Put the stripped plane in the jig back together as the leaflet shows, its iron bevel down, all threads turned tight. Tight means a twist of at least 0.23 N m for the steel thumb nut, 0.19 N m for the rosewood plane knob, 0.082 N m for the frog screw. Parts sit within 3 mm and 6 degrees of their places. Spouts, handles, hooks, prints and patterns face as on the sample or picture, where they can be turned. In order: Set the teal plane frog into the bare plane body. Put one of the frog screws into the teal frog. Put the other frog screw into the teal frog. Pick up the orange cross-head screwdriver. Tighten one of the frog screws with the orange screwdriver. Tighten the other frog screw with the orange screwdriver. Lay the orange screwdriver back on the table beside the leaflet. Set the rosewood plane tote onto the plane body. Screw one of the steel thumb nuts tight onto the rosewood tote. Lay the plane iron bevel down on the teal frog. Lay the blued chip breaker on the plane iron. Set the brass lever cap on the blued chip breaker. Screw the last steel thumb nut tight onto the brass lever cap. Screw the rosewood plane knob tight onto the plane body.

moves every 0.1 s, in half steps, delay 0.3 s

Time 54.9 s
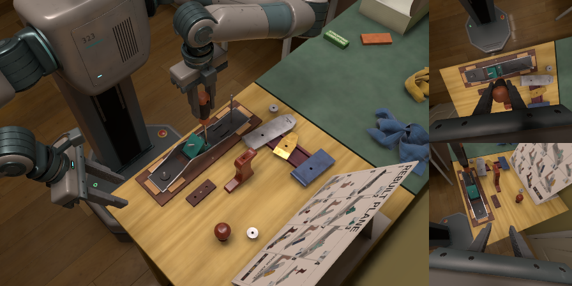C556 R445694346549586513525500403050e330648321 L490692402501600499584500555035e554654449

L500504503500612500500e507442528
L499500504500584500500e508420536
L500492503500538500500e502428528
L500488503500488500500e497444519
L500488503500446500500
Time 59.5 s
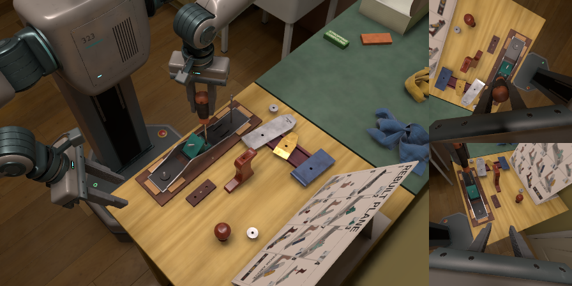C556 R445694346549586513525500403050e330648321 L490692403501600501405500530035e547612463

L502504504501630501500
L502504504500630500500
L500504503500632500500e515548486
L500502503501632501500
L500502503501632501500
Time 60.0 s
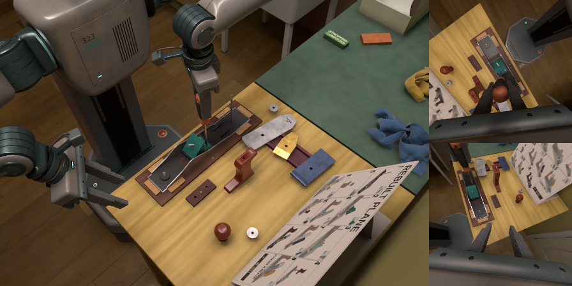C556 R445694346549586513525500403050e330648321 L490692402501600501464500593035e551621460

L500502503501632501500e511546488
L500502503500630500500
L500502503500630500500
L500502503500628500500
L500502503500618500500e505540488
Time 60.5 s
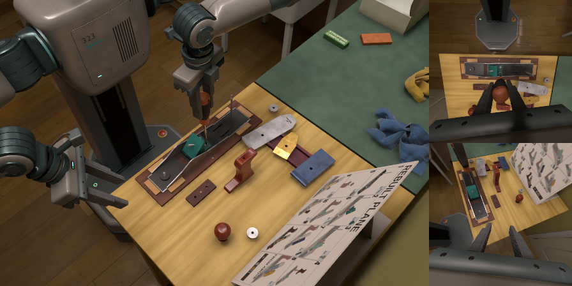C556 R445694346549586513525501403050e330648321 L490692402501600499567500574035e553631458

L500502503500598500500
L500494503500556500500
L500488503500508500500
L500486503500462500500
L502490504500428500500e496474507
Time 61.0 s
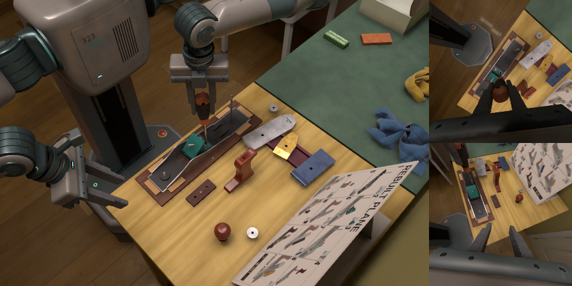C556 R445694346549586513525500403050e330648322 L490692402500600499600500492035e555639455

L502494504500400500500e495464512
L500498503500380500500
L500498503500370500500
L499498504500368500500e492460512
L500498503500368500500
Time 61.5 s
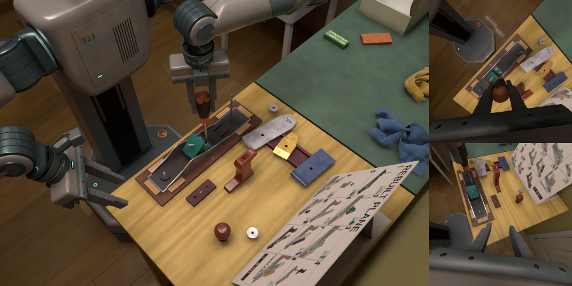C556 R445694346549586513525501403050e330648322 L490690402501600499598499520035e554635456

L500496503497368500500
L499496504497366500500e488458513
L499498504500366500500
L500498503500366500500e485452514
L500498503500366500500
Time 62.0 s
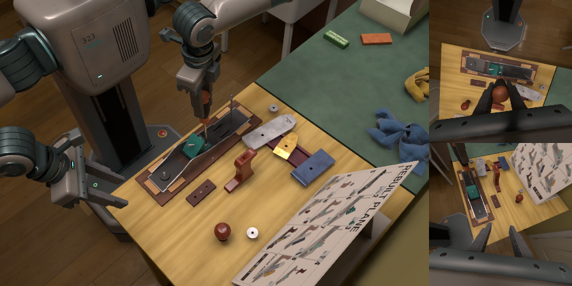C556 R445694346549586513525501403050e330648322 L490690402501600500535499594035e552626459

L500496503499366499500
L499498504499368499500e481456512
L499498504500368500500
L500498503499368501500e477452517
L500496503499366501500
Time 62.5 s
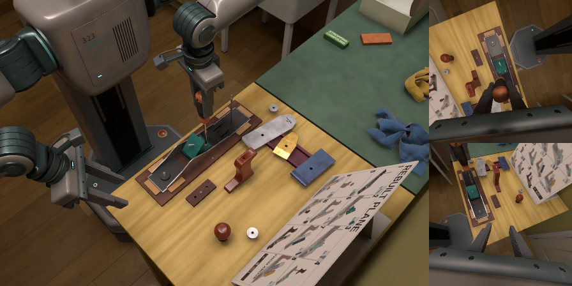C556 R445694346549586513525501403050e330648322 L490690402501600501437499577035e549616462

L500496503499366499500
L499498504499366499500
L500498503500366497500e464446511
L500498503500366500500
L500496503500370500500e457444510
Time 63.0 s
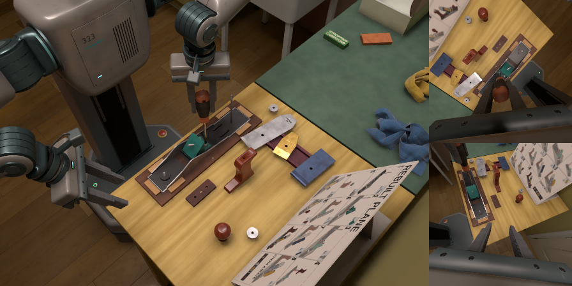C556 R445694346549586513525501403050e330648321 L490690402499600501400499496035e544605466

L500496503500382500500
L502498504500400500500
L500506503500434500500
L500514503
L500512503
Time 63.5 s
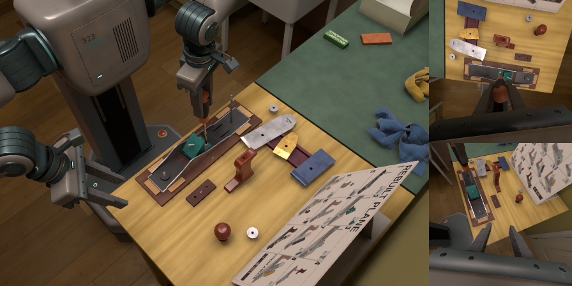C556 R445694346549586513525501403050e330648321 L490690402499600500459500409035e535593468

hold
hold
L500502503500532500500
L500502503500568500500
L502502504500604500500e538546488
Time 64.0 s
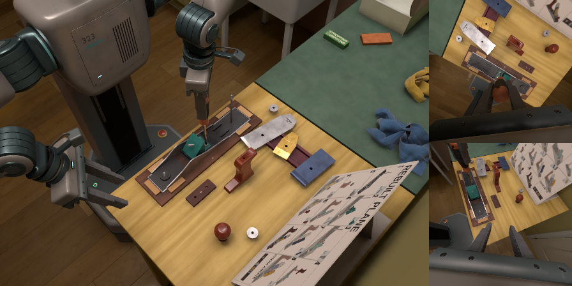C556 R445694346549586513525501403050e330648321 L490692402499600500487500401035e532590468

L502502504500622500500
L502502504500632500500
L502502504500636500500
L502502504500638500500e537560485
L502502504500638500500
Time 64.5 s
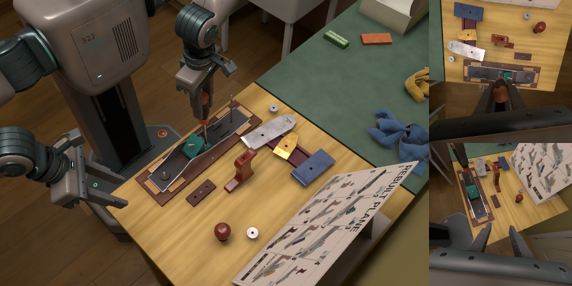C556 R445694346549586513525501403050e330648321 L490692402499600500440500420035e538596467

L500502503500636500500e529554486
L500502503500636500500
L501502501501636501500e525554484
L503502503501638501500
L502502504501638501500
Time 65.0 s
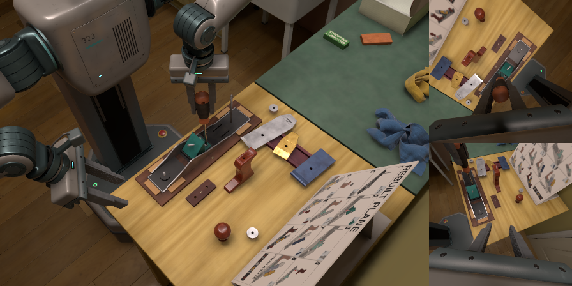C556 R445694346549586513525500403050e330648321 L490692403500600501401500512035e545608464

L502502504500638500500e520552486
L500502503500636500500
L500502503501636501500e516546488
L500502503501636501500
L500502503501636501500
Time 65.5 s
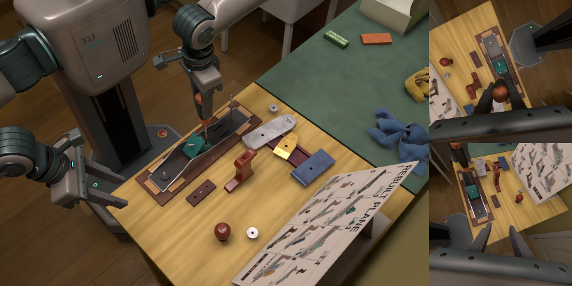C556 R445694346549586513525500403050e330648321 L490692402501600500460500592035e550619461

L500502503500638500500e513550488
L500502503500638500500
L500502503500638500500
L500502503500634500500e508548485
L500502503500622500500
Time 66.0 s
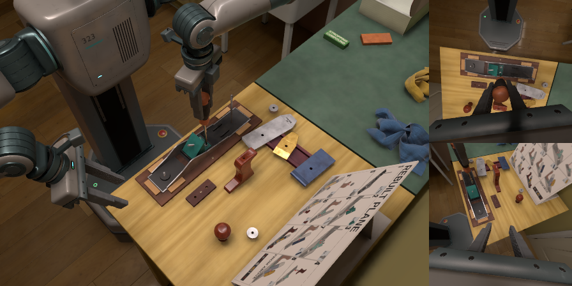C556 R445694346549586513525501403050e330648322 L490692402501600499559500581035e553629458

L500500503500602500500
L500492503500558500500
L500486503500510500500e499494501
L500486503500460500500e496478504
L500490503500428500500e496468510
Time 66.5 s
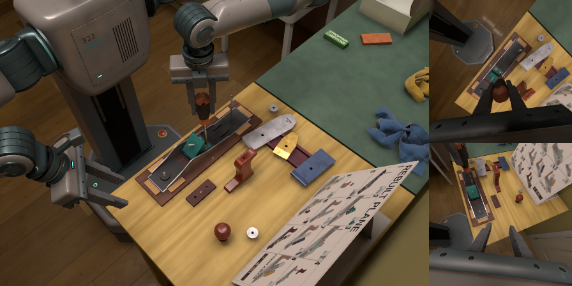C556 R445694346549586513525500403050e330648321 L490692402501600499600499498035e554638456

L502494504500400500500
L502496504500382500500
L500498503500370500500
L500498503499368501500e491458513
L500498503499366501500
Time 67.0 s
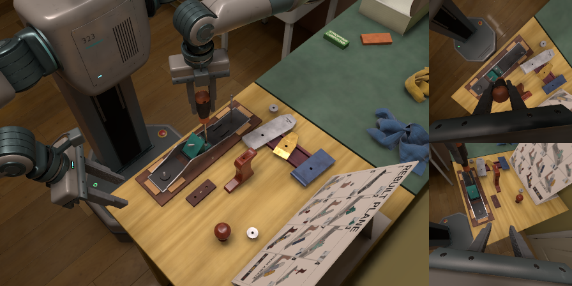C556 R445694346549586513525500403050e330648322 L490690402501600499597499525035e554634457

L499496504499366501500
L499498504500366500500e487458512
L500498503500368500500
L500498503500368500500
L499496504499368499500e482454514
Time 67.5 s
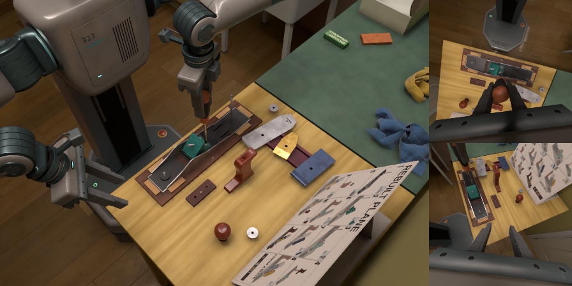C556 R445694346549586513525501403050e330648321 L490690402501600500530500596035e552625460

L500496506499366499500
L499498504500366500500e478450513
L500498503500366500500
L500498503500366500500
L500498503499366499500e472450513
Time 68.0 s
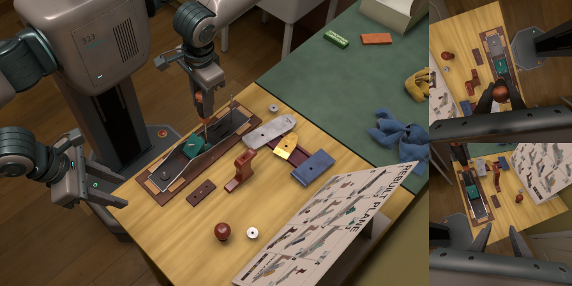C556 R445694346549586513525501403050e330648322 L490690402501600501433500575035e548614463

L500498503499368499500
L500496503499368499500
L500496503500366500500e462448512
L500498503499366501500
L499498501500368500500
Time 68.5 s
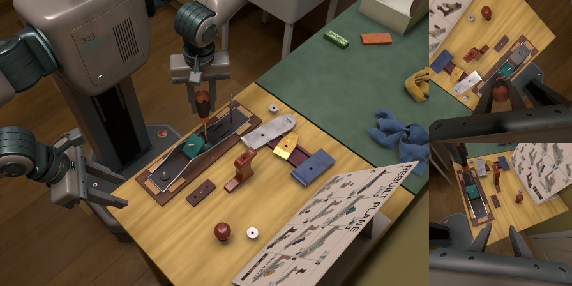C556 R445694346549586513525501403050e330648321 L490690402500600501402500481035e542603466

L500498503500382500500
L500498503500400500500e458454502
L500506503500436500500
L500512503499468499500
hold
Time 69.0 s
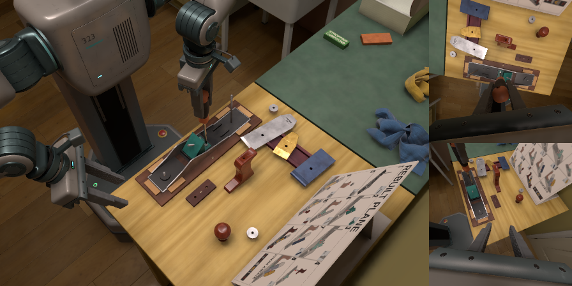C556 R445694346549586513525501403050e330648321 L490690402499600500464500407035e534592469

L500504503
hold
hold
L500502503500534500500
L500502503500570500500
L500502503500606500500
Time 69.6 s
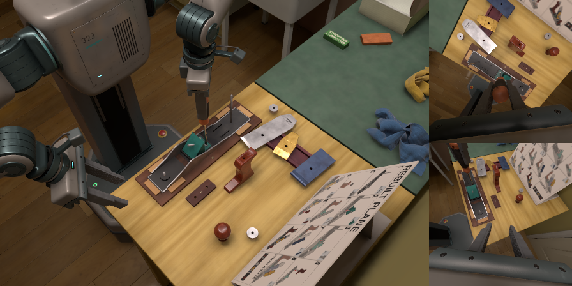C556 R445694346549586513525500403050e330648321 L490692402499600500492499400035e530587469

L502502504500624500500
L502502504500632500500e548562489
L502502504500636500500
L502502504500636500500
L501502501500636500500e536558484
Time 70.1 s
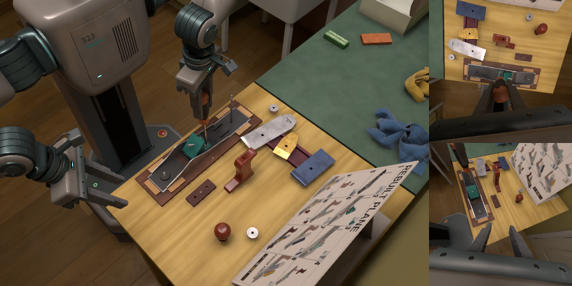C556 R445694346549586513525501403050e330648321 L490692402500600500442500418035e536594467

L501502501501636501500
L501502501501636501500e529554483
L502502504499638501500
L502502504499638501500
L502502504499636501500e523552489
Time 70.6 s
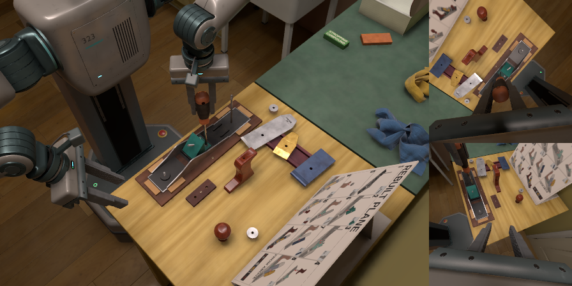C556 R445694346549586513525500403050e330648321 L490692402500600501400500508035e544607464

L500502503500636500500
L500502503500636500500
L500502503500636500500e516550485
L500502503501636501500
L500502503501636501500
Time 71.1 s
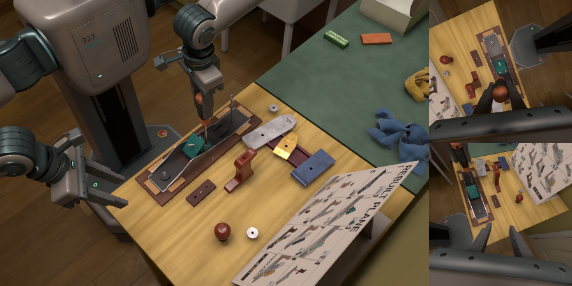C556 R445694346549586513525500403050e330648321 L490692402501600500457500590035e549617462

L500502503500636500500e512550487
L500502503500636500500
L500502503500636500500e511548488
L500502503500634500500
L500502503500624500500e505542486
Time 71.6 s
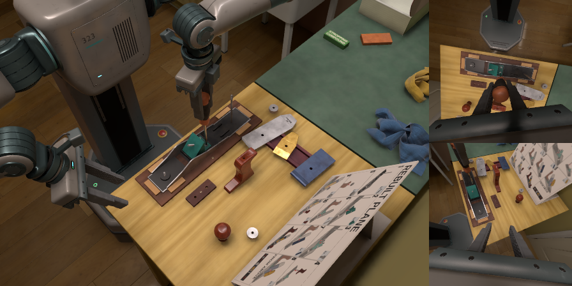C556 R445694346549586513525501403050e330648322 L490692402501600499556500583035e553628459

L500500503500604500500
L500494503500558500500
L500488503500510500500
L500486503500462500500e496478504
L500490503500428500500e493468507
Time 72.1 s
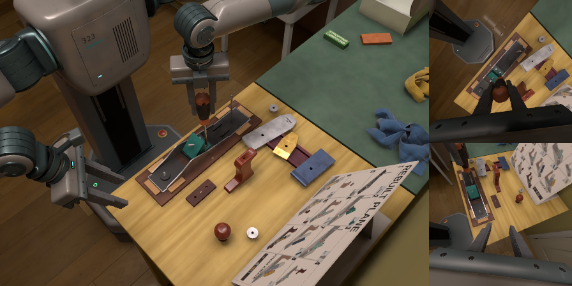C556 R445694346549586513525500403050e330648321 L490692402500600499600500500035e554637456

L500494503500398500500e494464510
L500496503500380500500
L500498503500370500500
L500498503500368500500e491458513
L499498504499368501500
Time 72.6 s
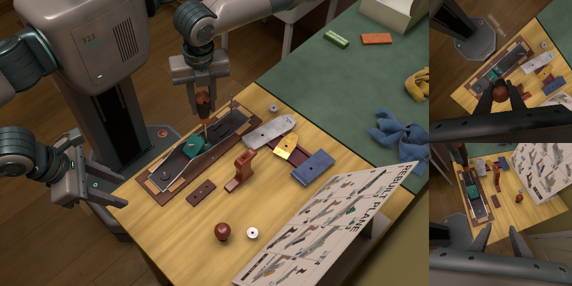C556 R445694346549586513525500403050e330648322 L490691402501600499596499528035e554632457

L500496506499368501500
L500496506499366499500e488456513
L500498503500366500500
L500498503500366500500e482454511
L500498503499368501500
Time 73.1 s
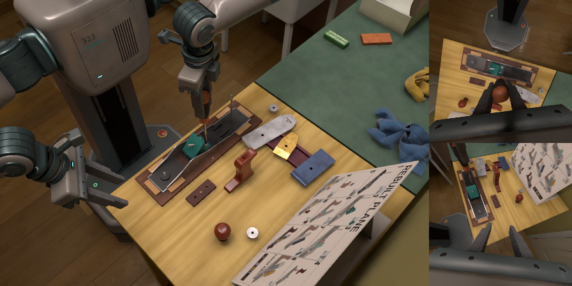C556 R445694346549586513525501403050e330648322 L490690402501600500527500596035e551623460

L500496503499368499500e480452514
L499498504499366499500
L497498503500366500500e474450511
L497498503499366501500
L500496503500368500500
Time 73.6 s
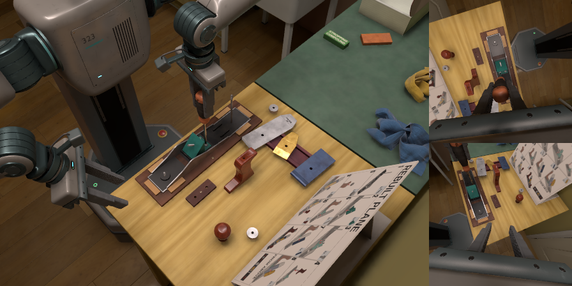C556 R445694346549586513525501403050e330648322 L490691402500600501439499579035e548613463

L500496503500368500500e468448512
L500498503499366499500
L500498503499366499500
L500498503499366499500
L500496503500370500500e452446508
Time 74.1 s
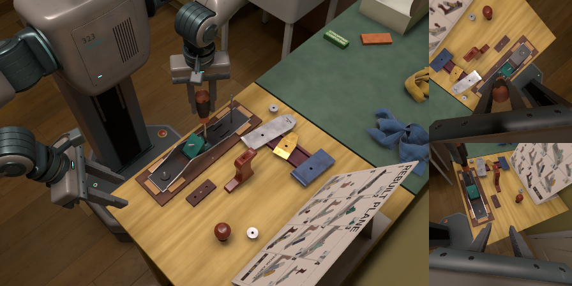C556 R445694346549586513525501403050e330648321 L490691402499600501402499479035e542602466

L500496503500380500500
L500498503500400500500
L500506503500436500500
L500512503500470500500
L500512503
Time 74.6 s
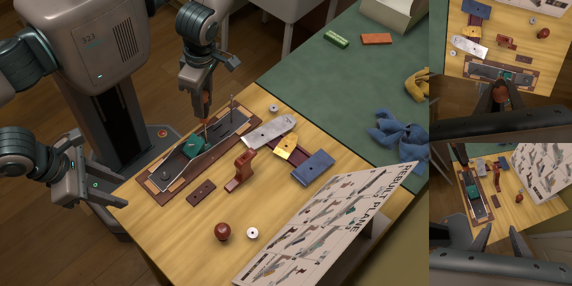C556 R445694346549586513525501403050e330648321 L490691402499600500466500406035e532589469

L501506501500498500500
L500502503
hold
hold
L500502503500536500500
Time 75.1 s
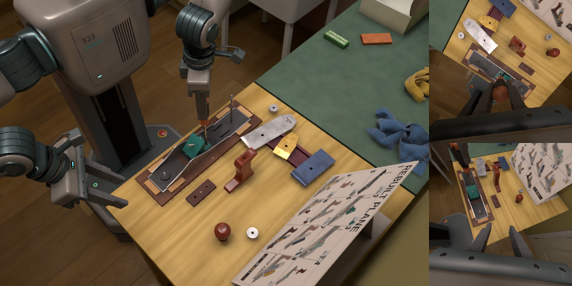C556 R445694346549586513525500403050e330648321 L490692402499600500495500400035e528586468

L500502503500572500500
L502502504500606500500e548548492
L502502504499622501500
L502502504499632501500
L502502504500636500500e546562487
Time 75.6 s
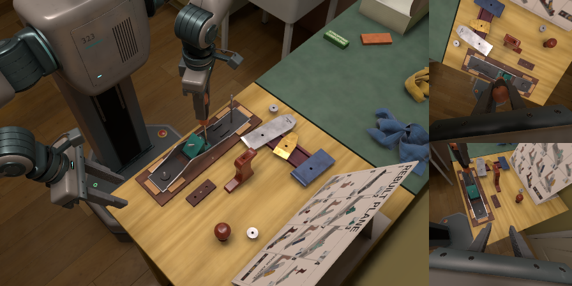C556 R445694346549586513525501403050e330648321 L489692402500600500470500405035e531589468

L500502503500638500500
L500502503500638500500e536558487
L500502503500638500500
L502502504499636501500
L503502503500636503500e530556487
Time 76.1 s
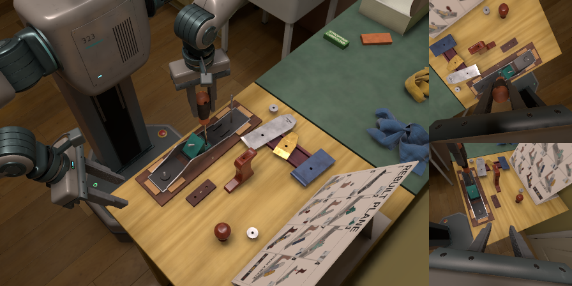C556 R445694346549586513525500403050e330648321 L490692402500600501403500475035e540601466

L503502503501636501500
L500502503500636500500
L500502503500638500500e522554485
L500502503500638500500
L500502503501636501500e519550488
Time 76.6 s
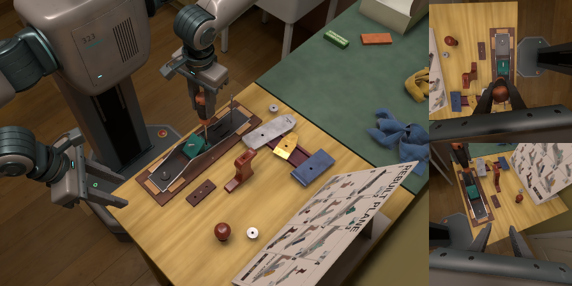C556 R445694346549586513525500403050e330648321 L490692402501600501429500571035e547612463

L500502503501636501500
L500502503501636501500
L500502503501636501500e516550488
L500502503501636501500
L500502503500636500500
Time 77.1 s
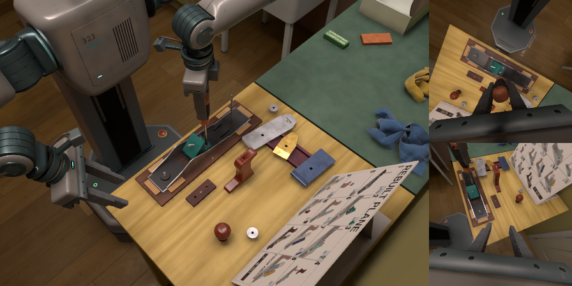C556 R445694346549586513525500403050e330648321 L490692402502600500526500597035e551622460

L500502503500634500500e511548488
L500502503500624500500
L500500503500606500500
L500492503500560500500
L500486503500510500500
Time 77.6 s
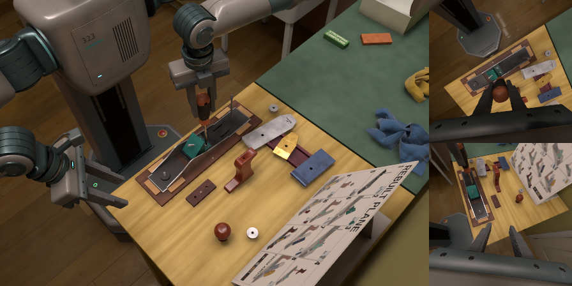C556 R445694346549586513525500403050e330648322 L490692402501600499596499527035e554632457

L500484503500462500500e496480504
L500490503500428500500e495468509
L500496503500400500500e494464510
L502496504500380500500
L500498503499370501500e491460513
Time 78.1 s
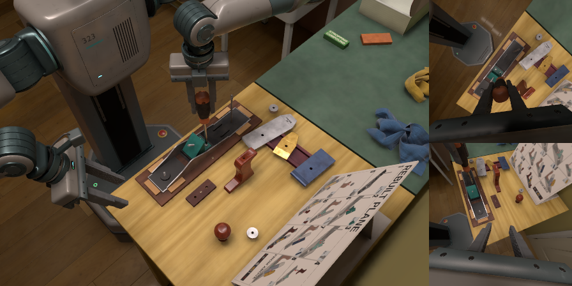C556 R445694346549586513525501403050e330648322 L490691402501600499600499507035e554635457

L500498503499368501500
L499498504499368501500
L500498506500368500500e487458512
L500496503500366500500
L500496503500366500500
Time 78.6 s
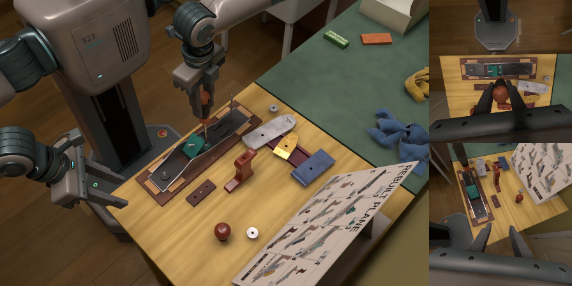C556 R445694346549586513525501403050e330648322 L490691402501600500554500584035e552626459

L499496504499366499500e481454512
L499498504499366499500
L499498504499368499500e478450513
L500498503499368501500
L500498503499368501500e474450514
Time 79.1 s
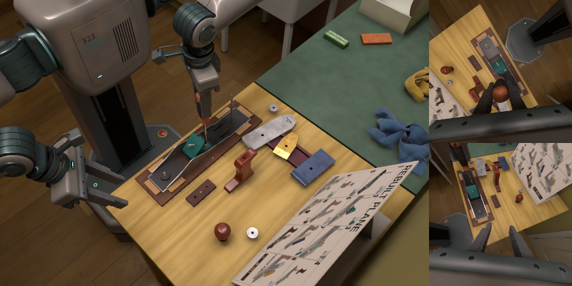C556 R445694346549586513525501403050e330648322 L490691402501600501455500589035e549616462

L500498503500366500500
L500496503500366500500
L500496503499366499500
L500498503499366499500e462446512
L500498503500368500500
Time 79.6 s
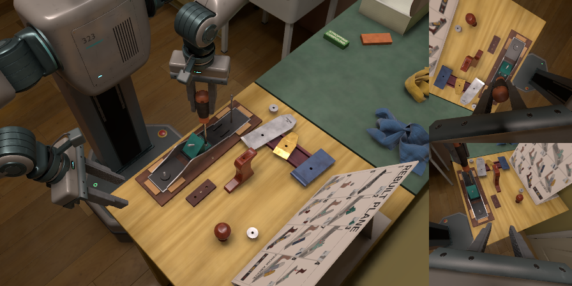C556 R445694346549586513525501403050e330648321 L490691402500600501400500507035e543605465

L500498503500368500500
L500496503500370500500e448444507
L500498503500380500500
L500498503500398500500
L500506503499434499500
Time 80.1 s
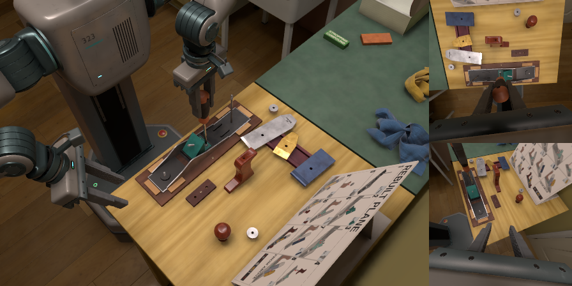C556 R445694346549586513525501403050e330648321 L490691402499600500442500418035e535593468

L500512503
L502512504
hold
L500500503500500500500
hold
